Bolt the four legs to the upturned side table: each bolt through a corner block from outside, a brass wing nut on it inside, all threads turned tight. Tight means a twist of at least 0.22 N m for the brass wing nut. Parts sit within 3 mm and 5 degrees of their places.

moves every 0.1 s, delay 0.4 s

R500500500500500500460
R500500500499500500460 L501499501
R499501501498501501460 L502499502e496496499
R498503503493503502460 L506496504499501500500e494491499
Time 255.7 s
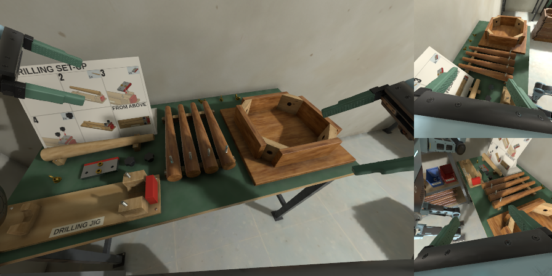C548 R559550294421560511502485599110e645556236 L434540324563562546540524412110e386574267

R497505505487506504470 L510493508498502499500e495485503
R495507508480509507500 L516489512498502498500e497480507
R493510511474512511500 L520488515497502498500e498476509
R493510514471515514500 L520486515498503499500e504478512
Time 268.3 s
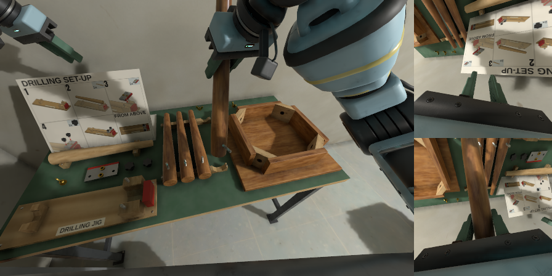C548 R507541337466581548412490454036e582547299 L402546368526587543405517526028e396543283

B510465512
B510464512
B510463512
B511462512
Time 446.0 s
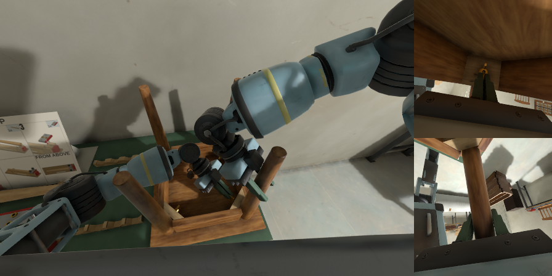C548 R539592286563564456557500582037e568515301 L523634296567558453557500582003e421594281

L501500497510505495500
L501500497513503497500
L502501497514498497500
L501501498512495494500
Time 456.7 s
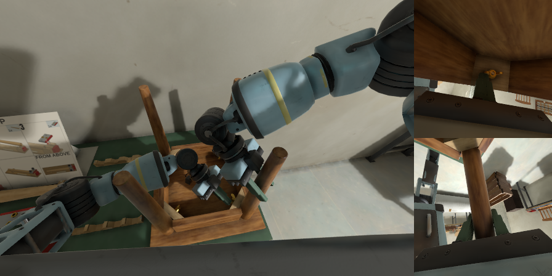C548 R539593286563565457557500582037e568515301 L521637290568557454557499582000e417596278

L512500519
L512496519
L512487516
L508481511
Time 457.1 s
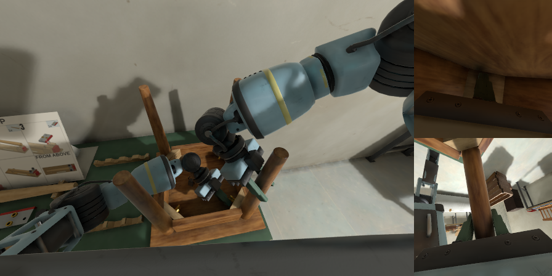C548 R539593286562565456558500582037e568515301 L524645294567557452558500581000e424599278

L505485505
hold
hold
hold
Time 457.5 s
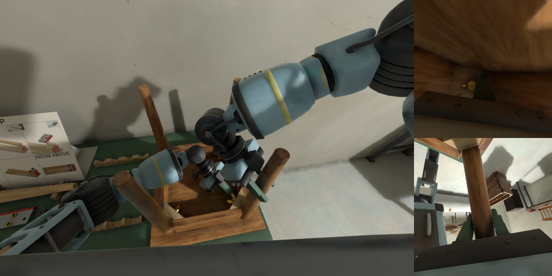C548 R539593285563565456557500582037e568515301 L527641300567558453558500582000e429596281

L501484499e493494504
L499474496e488491505
L498477498e490493504
L493492503
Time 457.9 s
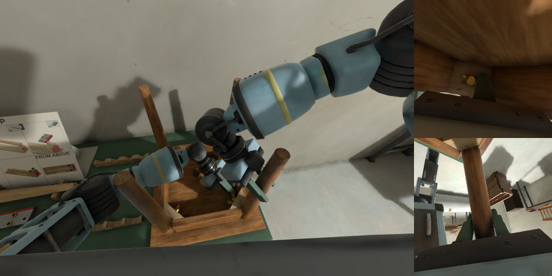C548 R539593285563565456557500582037e568515301 L527640300566558453558500582000e429596281

L492497506
L492498507498500500525
L492500502491500506500
L493501497483500511500
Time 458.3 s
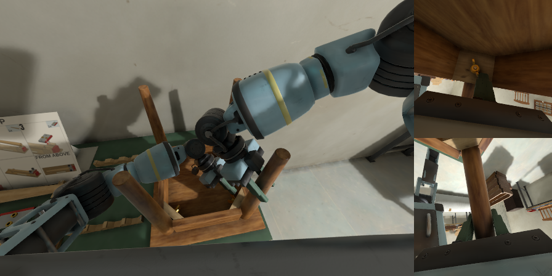C548 R539593285563565456557500582037e568515301 L526633299567558454557500582000e425593283

L494501495481500513500
L495502495484500511500
L499504494490500507500
L504506493
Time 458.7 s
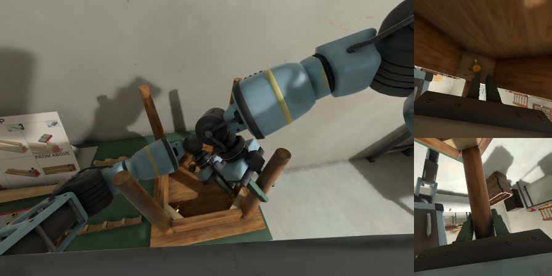C548 R539593285563564456557500582037e568515301 L523632300562557446556515581025e427591284

L506507493
L505506495501500500475
hold
L500501500
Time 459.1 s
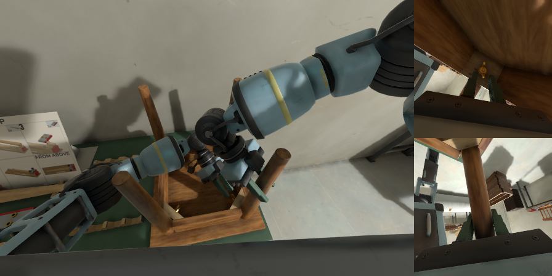C548 R539593285563564456557500582037e568515301 L523634297556554437554534577025e432591285

hold
hold
hold
L499501500501500499500
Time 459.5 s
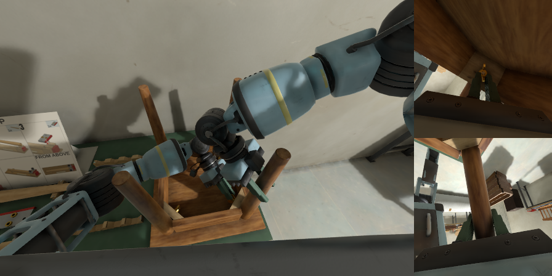C548 R539593285563564456557500582037e568515301 L524635296556554438554534577004e432592285

L499500500505500495500
L499500499511500492500e484502496
L498501499514500491500
L498501499514501490500
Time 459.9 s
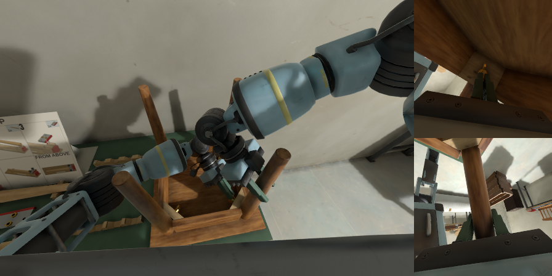C548 R539593285563564456557500582037e568515301 L524635296556554438554533577003e432592285

L498501499514501490500
L498501499513500491500
L499501500508500495500
hold
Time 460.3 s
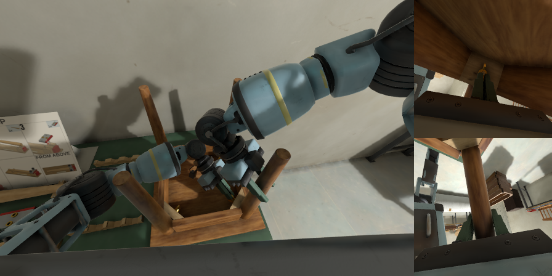C548 R539593285563565456557500582037e568515301 L524635296564557448557511581003e425594282

hold
L499502499509500494500
L498502499516500489500
L498502498512501492500
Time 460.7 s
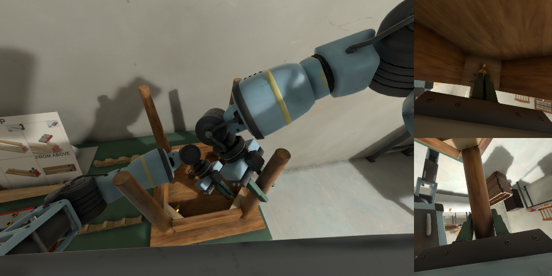C548 R539593285563564456557500582037e568515301 L524635295568557455557497582003e421595280

hold
hold
R497499502 L498502499500501500516
R498496502501500501527 L497501499
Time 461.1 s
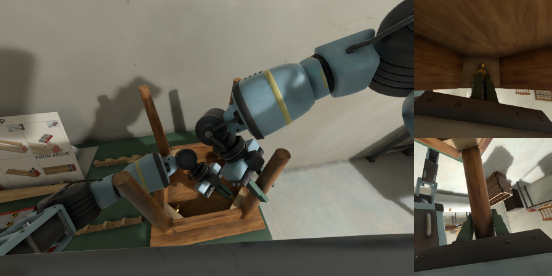C548 R539593285563564456557500582037e568515301 L524635295574556464555479581004e416598276

R497495502 L497498501
R497494502 L497497502
R498498501 L497498502
R499499501 L497497502
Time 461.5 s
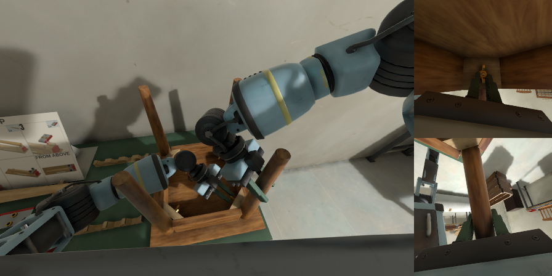C548 R539593285562565456557500582037e569515301 L523635295574556463556479580020e416598276

R497497502 L495495503
R494494504499500501500 L493492504e492494503
R488488508499499504500 L491482505e490490505
R483483510500498508500 L490472506500500499540e489487506
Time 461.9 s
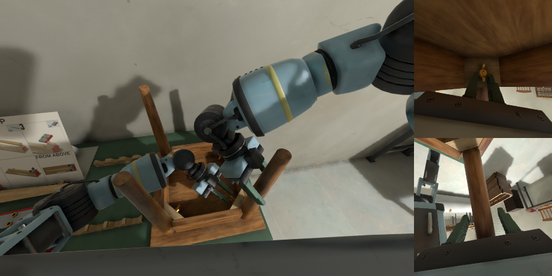C548 R538591286562565457557500582064e568514300 L522634295574556463556479580020e415597276

R477476511499497514500 L491459508500500499540
R474471512498497520500 L492451508500501498540
R475465511498496524500 L494443508500501498527
R478462508497495525500 L497441507500501498500e495475514
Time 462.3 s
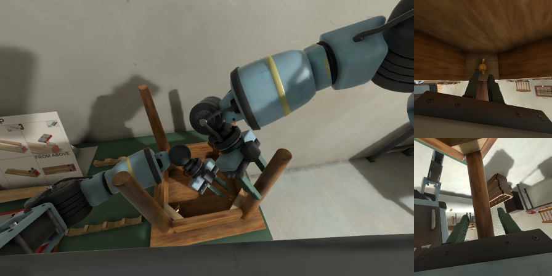C548 R533585289558569457556504583064e568512299 L518626298574556463556478580022e411593278

R481460506497495523500 L498440506e497473515
R483459506498496521500 L497441506500501498500e499474513
R486458506498497517500 L497440506e500473512
R490459506498498514500 L497442505501500498500e501473512
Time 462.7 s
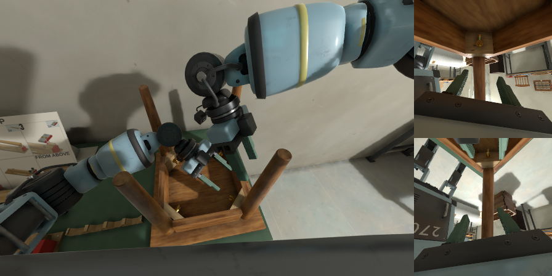C548 R522570293535584458546524586064e576508297 L515603301575554463556476579064e408583283

R493465507498499510500 L498449504e501476510
R496471507499500506500 L498456503500500498500e502479508
R497480506500501503500 L498469503
R498488504 L499481502500500499500
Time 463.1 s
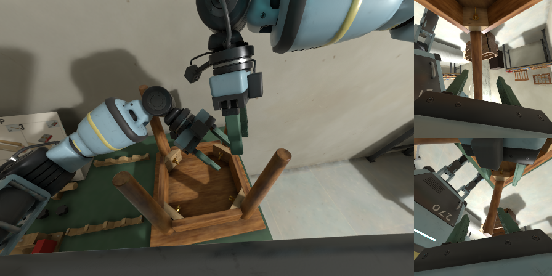C548 R516552296514589457533537587064e581504294 L514577304576553463556475579064e408571289

R499495502 L500491501
hold
hold
hold
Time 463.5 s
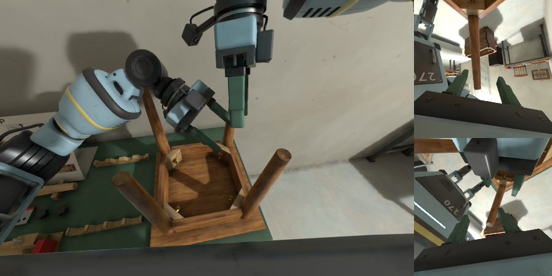C548 R515542299508590456531540586064e581502293 L513563305577552463556473579064e408564291

hold
R500500500 L500501499
hold
hold
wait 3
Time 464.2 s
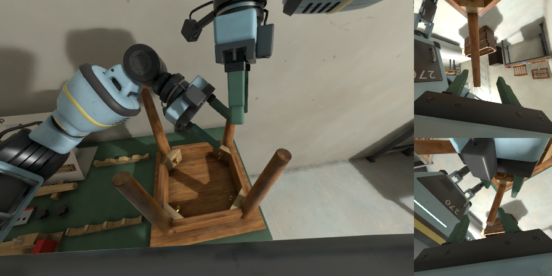C548 R515542299508589456531540586064e581502293 L513562305577552463556473579064e408564291

hold
hold
hold
hold
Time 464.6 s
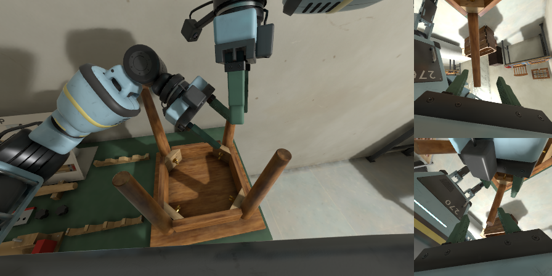C548 R515542299508589456531540586064e581502293 L513562305577552463556473579064e408564291

hold
hold
hold
hold
